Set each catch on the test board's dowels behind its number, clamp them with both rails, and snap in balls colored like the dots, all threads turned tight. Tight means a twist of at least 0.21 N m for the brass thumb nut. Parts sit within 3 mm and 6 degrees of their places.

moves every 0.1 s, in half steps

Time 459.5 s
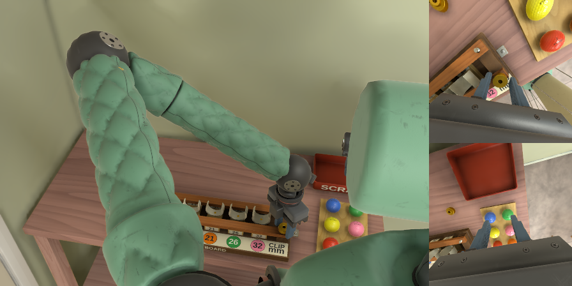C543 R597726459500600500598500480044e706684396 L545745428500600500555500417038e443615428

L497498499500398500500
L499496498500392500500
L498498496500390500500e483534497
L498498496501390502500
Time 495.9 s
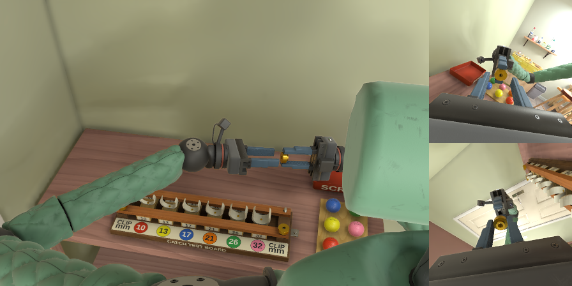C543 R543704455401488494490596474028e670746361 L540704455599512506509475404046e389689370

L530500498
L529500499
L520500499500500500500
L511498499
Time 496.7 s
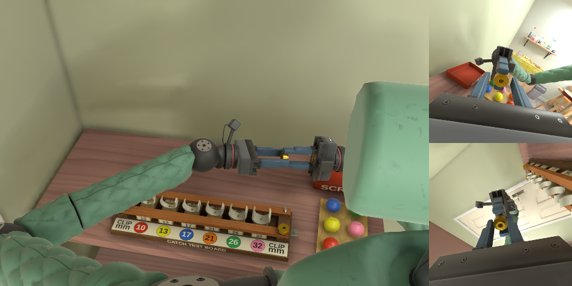C543 R543704455401488494490596474028e670746361 L546705455599512506509475404046e392691374

hold
hold
hold
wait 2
R501496497501500502516
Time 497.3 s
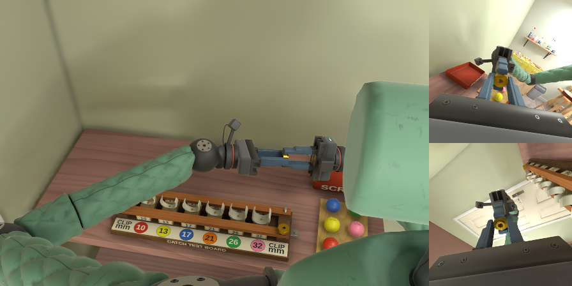C543 R543704455401488494490596474028e670746361 L546704455599512506509475404028e392691374

hold
hold
hold
R504498498
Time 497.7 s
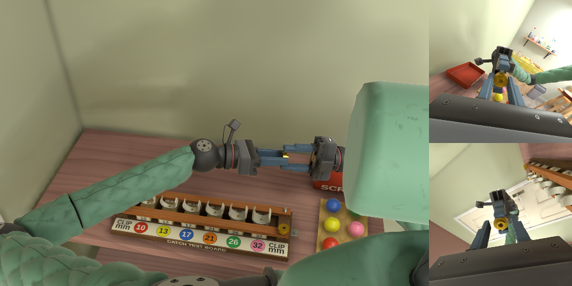C543 R543704455401487494489596474044e670746361 L546704455599512506509475404028e392691374

R505498497
R510498497
R517500498
R529500499
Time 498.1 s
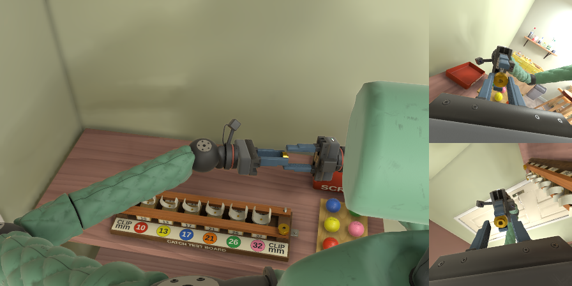C543 R545704455401487494489596474044e671746360 L546704455599512506509475404028e392691374

R539502498 L501498497502500504500
R550506497500500496500 L498502496504500512500
R559508498502500490500 L496506493509502522500
R567510496501500479500 L500514487515506535500e493426539
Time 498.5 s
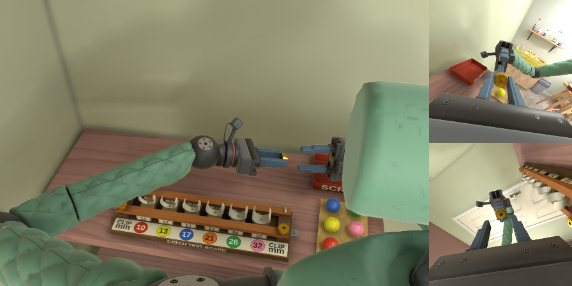C543 R557706455400493494494597474044e678743357 L545706455597523506511480403028e390684376

R570516492503500465500 L505524482520508548500e502424548
R572522491505500451500 L510534479522512558500e518442554
R572526489505500437500 L514542479522514563500e530454561
R574526488504500431500 L515546481520518564500
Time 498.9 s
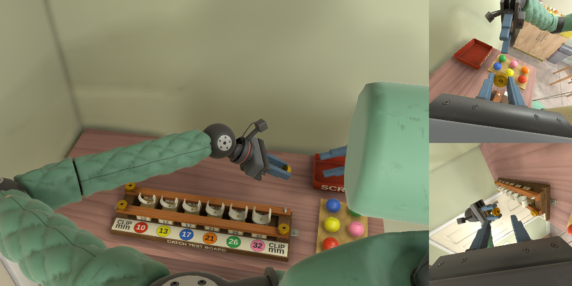C543 R572711453405531494532592477044e701724361 L548714451580560505506500400028e392670386

R575528485504500431500 L511546481518520563500
R577528484505500428500e555402540 L507546483516522564500
R577528484505500428500 L504546485516524564500
R577528484504500427500 L500546487511528564500
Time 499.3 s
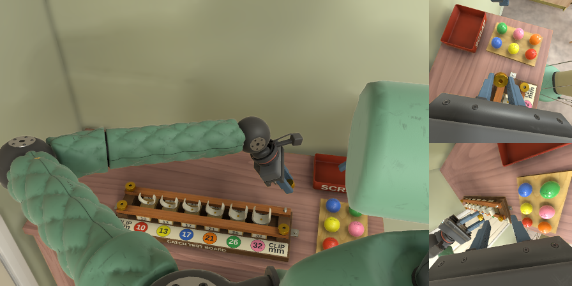C543 R588718450433574496573565479044e716702368 L549725448546589503486510402028e404658403

R574530483505500428500 L496546488508528561500e595452584
R571526485505500428500 L496546488504528558500
R563522487504500431500 L495542489502524548500
R548518489504498440500 L496540491500518536500
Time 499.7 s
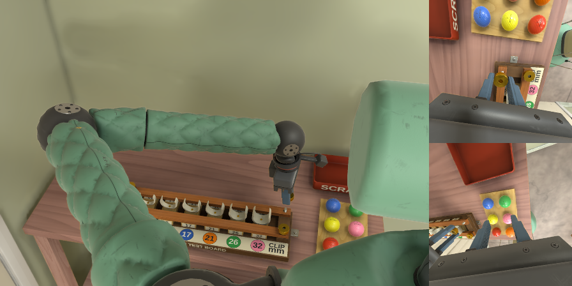C543 R602724448473596499594526479044e718691376 L549734446511599501466504406028e423650418

R531512491503498452500 L496534493498512523500
R519506493501500466500 L497526495499506512500
R508502494500500482500 L497518495500502504500
R502500495 L498512496
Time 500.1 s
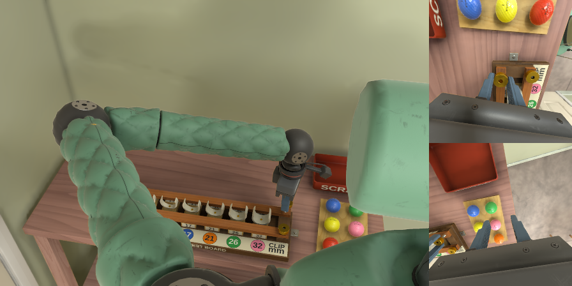C543 R608726447499600500598501480044e715689381 L549741446500600500461499408028e430650422

hold
hold
hold
L498498496
hold
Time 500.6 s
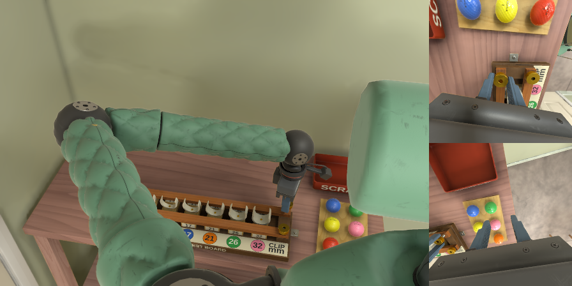C543 R608726447499600500598501480044e715690381 L549742446500600500461499408028e430651422

hold
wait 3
R496496497
R494496496 L495496498
hold
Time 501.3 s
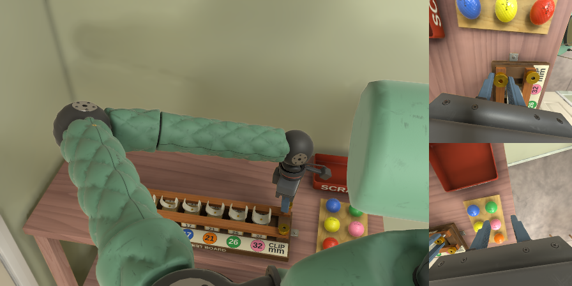C543 R608726447499600500598501480044e714690382 L548742446500600500461499408028e430651422

hold
hold
L496504497
L495510498502500499500e503506501
R497498499 L495512498
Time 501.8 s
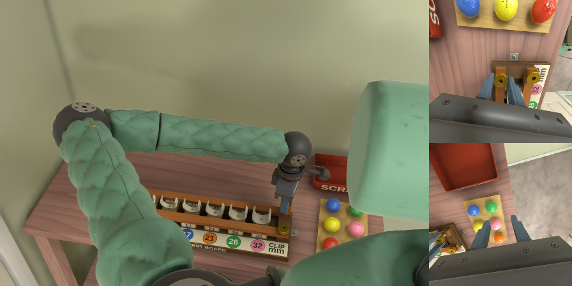C543 R608726447499600500598501480044e714690382 L548743446500600500461500408028e429651421

L496512497
L498508496
hold
hold
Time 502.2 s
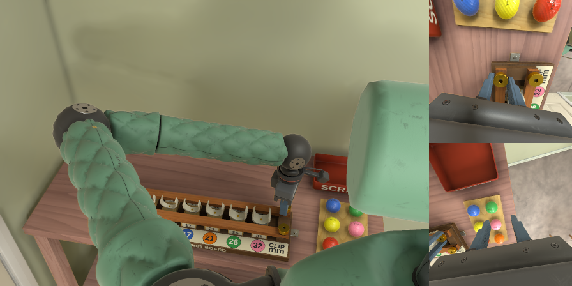C543 R608726447499600500598501480044e714690382 L548745446500600500461500408028e429652421

R498496496 L496498497500546500500
L496498497500592500500e513482509
L496498497500612500500
L496498497500614500500e514474511
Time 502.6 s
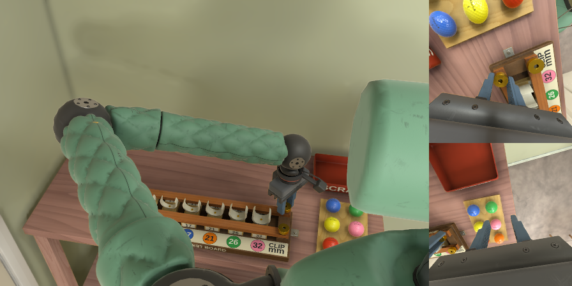C543 R608726447499600500598501480044e714690382 L548745446501600500420501440028e430649422

L496498496500614500500
L496498496501612502500e516480510
L496498496501612502500e516478510
L496498496500612500500e516478510
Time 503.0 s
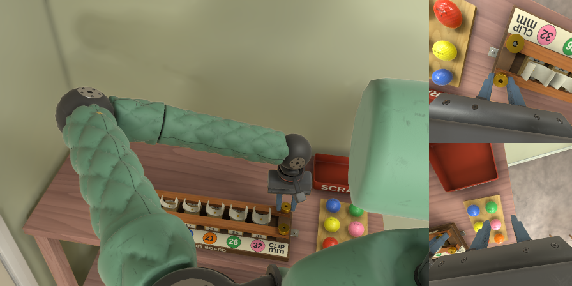C543 R608726447499600500598501480044e714689382 L548745446501600500402501519028e432643424

L493498495500612500500
L493498495501612502500e515482508
L493498495501612502500e518480509
L494498496501614502500e516478510
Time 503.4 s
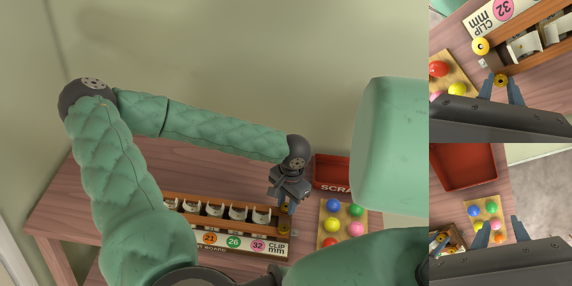C543 R608726447499600500598501480044e714689382 L549745446501600500447501585028e434638425

Re493510508 L492498497501612502500
L492498497501612502500
L492498497501614502500
L490498498503614501500e514486506
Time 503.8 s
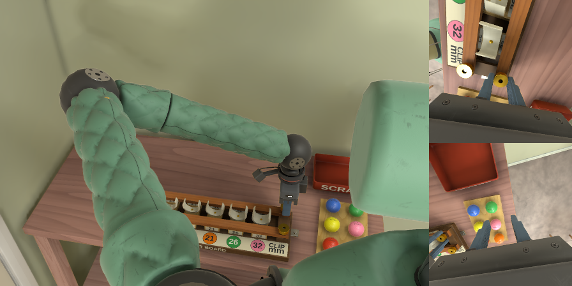C543 R608726447499600500598501480044e714690382 L549745445501600499526500596028e436634426

L491498500503612501500e517484507
L491498500503610501500e514484506
L491498500503612501500e514484506
L493498499503614501500e514484506
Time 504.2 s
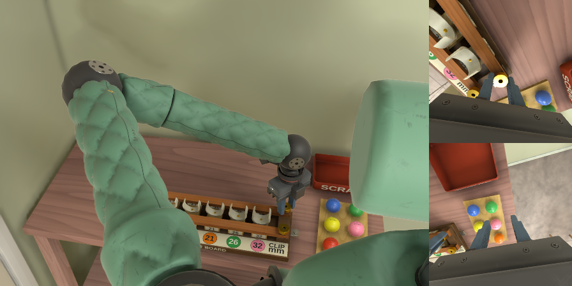C543 R608726447499600500598501480044e714689382 L548745445501600499589499546028e438629427

L494498501503610501500
L494498501503612501500e514488506
L494498501503612501500
L494498501503612501500e519490506
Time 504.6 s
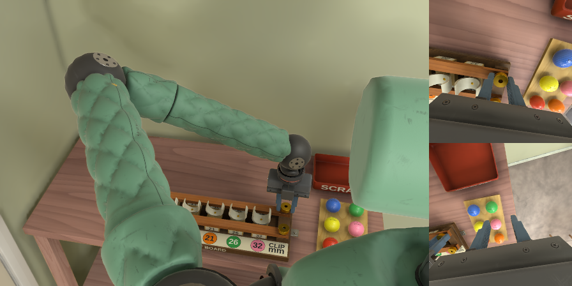C543 R607726447499600500598501480044e714689382 L548745445500600499594499467028e440626428

L494498501502614499500
L496498500502604499500e513492505
L496498500502568499500
L496498500502524499500
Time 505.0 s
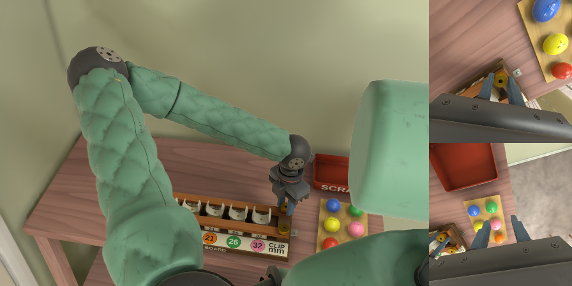C543 R608726447499600500598501480044e714690382 L548745445500600499554499416028e442623428

hold
L496498500501502502500
hold
hold
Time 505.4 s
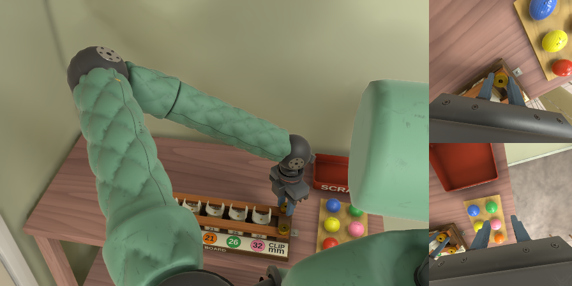C543 R608726447499600500598501480044e714690382 L548745445501600499550499413028e442623428

L497498499501496502510
L499498498501486502509
L499498498500454500500
L499498498500418500500e498518501
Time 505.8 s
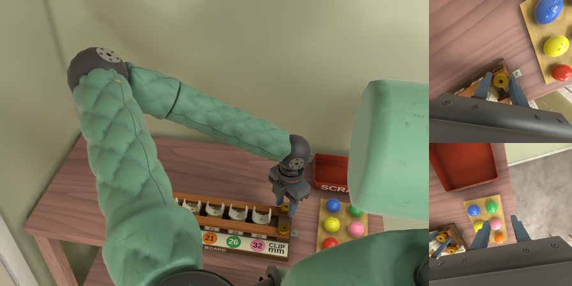C543 R607726447499600500598501480044e714690382 L548745445501600499562499422037e441624428

L498498496500396500500
L499496498501390502500e501520502
L498496496501388502500
L498498496500388500500e498520501
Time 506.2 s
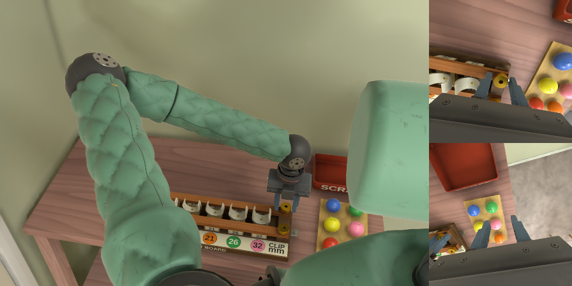C543 R608726447499600500598501480044e714690382 L548745446500600500600500490037e440626428

Re492506506 L498500496500388500500
L498496501500390500500
L498500496500388500500e497528499
L499496498500390500500
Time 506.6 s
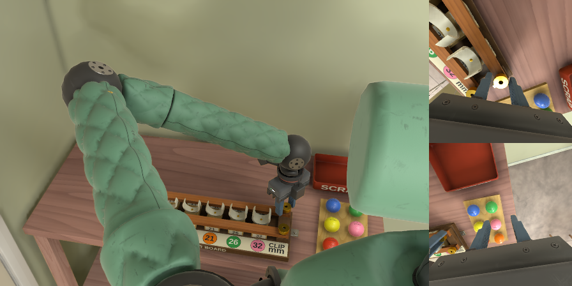C543 R607726447499600500598501480044e714690382 L548745446500600500574500567037e438630427

L499498498500390500500e496528500
L499496498500388500500
L498496496500388500500e497522499
L498500496500386500500
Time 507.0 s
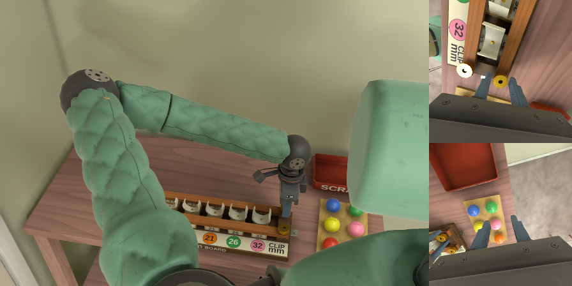C543 R608726447499600500598501480044e714690382 L548745445500600500501500600037e436635426

L497498499500388500500
L497498499500390500500e496528497
L498498496500388500500
L500498496500386500500e496528497
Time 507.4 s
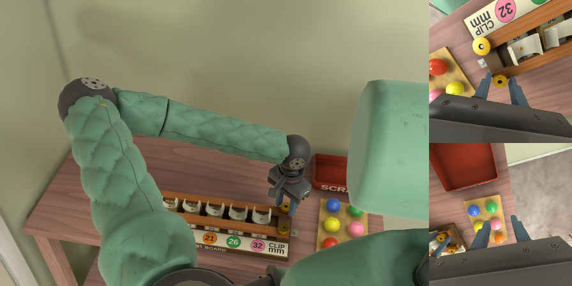C543 R607726447499600500598501480044e714690382 L548745446500600500427500569037e434639425

L498498496500388500500
L497496499500388500500e496530496
L497498499500388500500e496528496
L499498498500388500500
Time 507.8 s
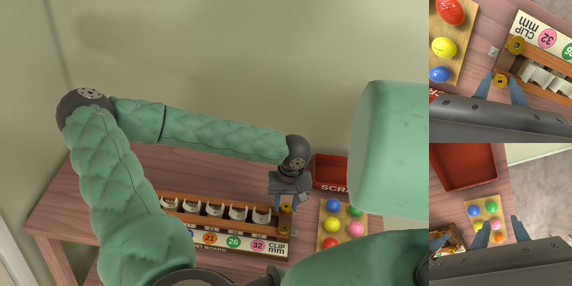C543 R608726447499600500598501480044e714690382 L548745446500600500400500492037e432644424

L500498496500388500500e496530496
L499496498502390499500
L499498498500388500500e497532495
L498498496500396500482
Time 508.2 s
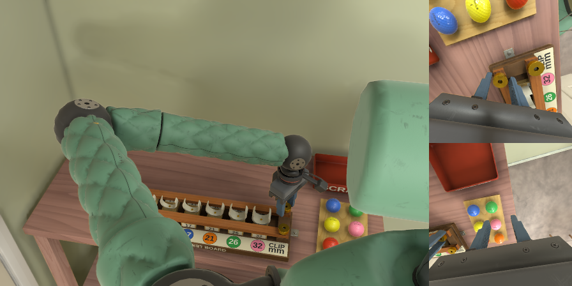C543 R608726447499600500598501480044e714690382 L548745446500600500438500422037e430651422

L498498496500436500500
L498498496502488499500
L498498496502544499500e510490506
L498498496500584500500
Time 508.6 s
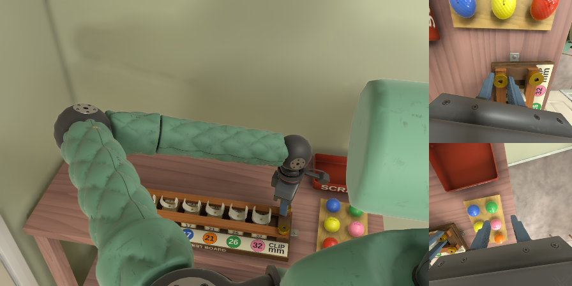C543 R607726447499600500598501480044e714690382 L548745446500600500451500413028e430652422

L498498496500606500500e514476511
L498498496500614500500
L498498496500614500500e514474511
L498498496500614500500
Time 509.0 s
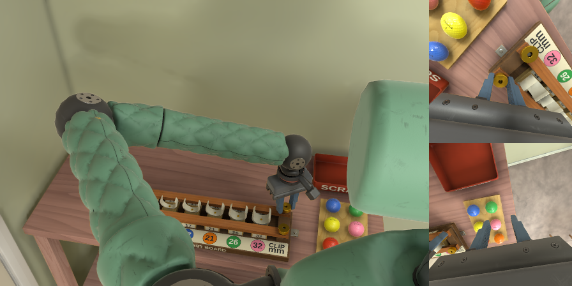C543 R608726447499600500598501480044e714690382 L548745446500600500403500475028e432646423

L497498495500614500500e513476509
L496498496500612500500
L496498496500614500500e515482508
L496498496500614500500
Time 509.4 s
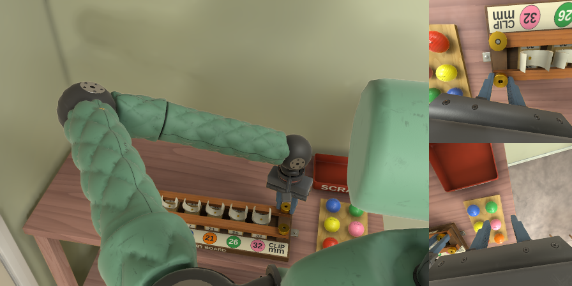C543 R608726447499600500598501480044e714690382 L548745446500600500417500556028e434640425

L496498496500614500500e512482507
L496498496500616500500
L496498496500614500500e518478509
L496498497500614500500
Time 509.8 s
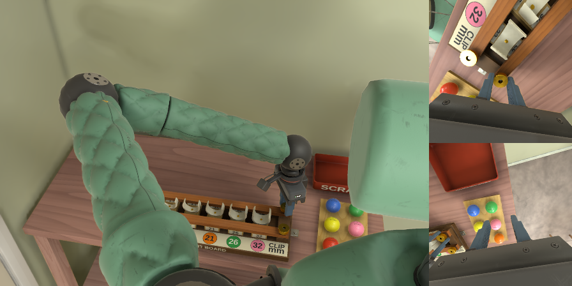C543 R608726447499600500598501480044e714690382 L548745446501600500486500599028e436635426

L496498497500612500500
L496498497500612500500e514484506
L495498498500612500500
L495498498502614499500e512486505
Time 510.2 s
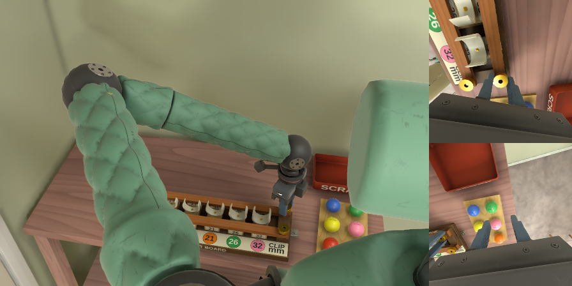C543 R607726447499600500598501480044e714690382 L548745445500600500564500577028e438631427

Re492504506 L495498498502612499500
L496498497502612499500e519488506
L496498497502612499500
L496498497502612499500e519488506
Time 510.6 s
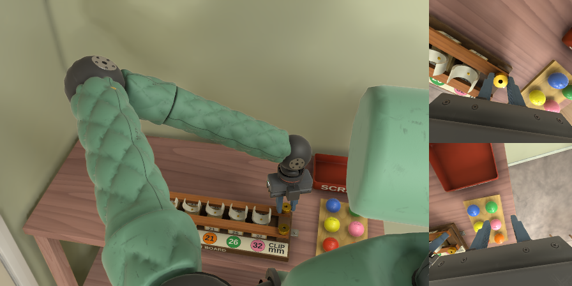C543 R607726447499600500598501480044e714691382 L548745445500600500600500505028e440627427

L496498497502614499500
L497498499502612499500e512492505
L497498499502612499500
L497498499502604499500e516496505
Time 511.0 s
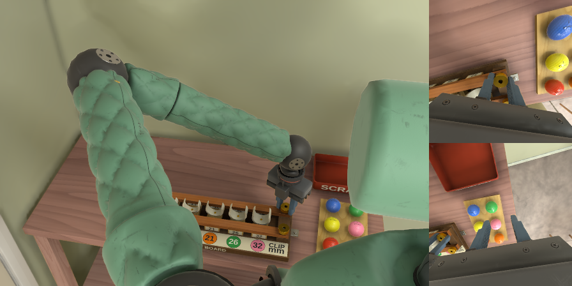C543 R608726447499600500598501480044e714690382 L548745445500600500570500429028e442624428

L496498497500568500500
L496498497500526500500
hold
hold
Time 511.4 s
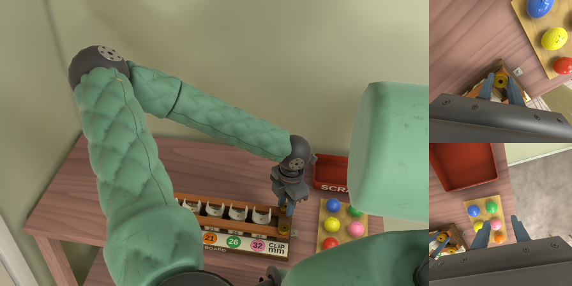C543 R608726447499600500598501480044e714690382 L548745445500600500546500411028e442622428

L496498497500496500510
L496498497500486500509
L499498498500452500500
L499498498500416500500e504518503
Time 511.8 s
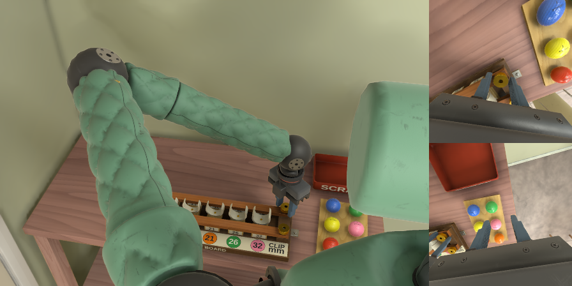C543 R607726447499600500598501480044e714690382 L548746445500600500566500425037e442623428

L499498498500396500500
L499496498500388500500e496520500
L498498496500388500500
L499498498500390500500e496520500
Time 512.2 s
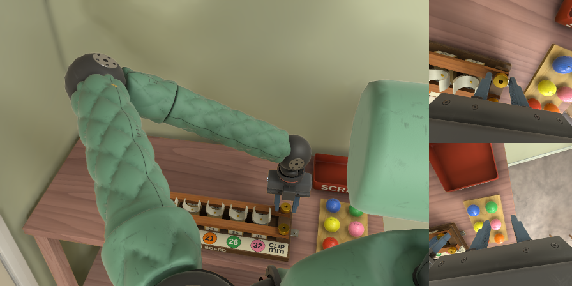C543 R608726447499600500598501480044e714690382 L548746445500600500600499496037e440626428

L498498496500386500500
L497496499500386500500
L497498499500386500500e500526500
L499498498500386500500
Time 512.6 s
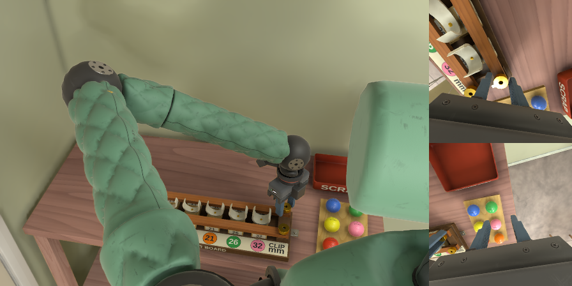C543 R607726447499600500598501480044e714690382 L548746446501600500570500572037e438630427

L500496496500390500500
L498498496500386500500e498524501
L497498499500386500500
L499498498500388500500
